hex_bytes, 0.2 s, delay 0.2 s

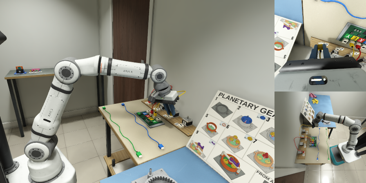R 186 367 710, 40 91 12, -71 22 67, 17. Camera 495, 1 35 94, 100 -4 0

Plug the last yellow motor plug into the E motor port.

7D78199C97D96DE976FFF
